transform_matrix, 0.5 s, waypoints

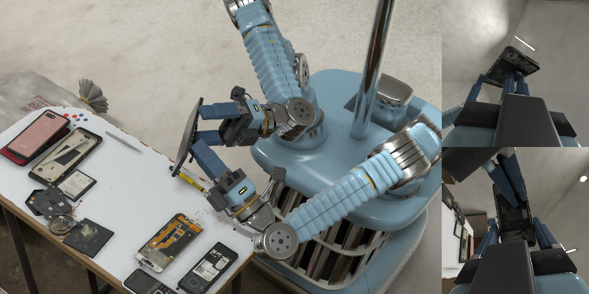R 586 -69 201, 85 -43 30, -16 33 93, 74. L 637 -28 207, -3 -84 54, 27 52 81, 9. Camera 1353 566 1192, -55 -42 -73, -62 79 1
right matrix: 0.504 -0.156 0.850 0.586 0.836 0.334 -0.435 -0.069 -0.216 0.930 0.298 0.201; gripper: 0.074
left matrix: 0.963 0.268 -0.031 0.637 -0.170 0.516 -0.840 -0.028 -0.209 0.814 0.542 0.207; gripper: 0.009

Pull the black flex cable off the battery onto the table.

right matrix: 0.504 -0.157 0.849 0.586 0.836 0.335 -0.435 -0.069 -0.216 0.929 0.300 0.202; gripper: 0.065
left matrix: 0.967 0.251 0.055 0.630 -0.093 0.545 -0.833 -0.021 -0.239 0.800 0.550 0.204; gripper: 0.000
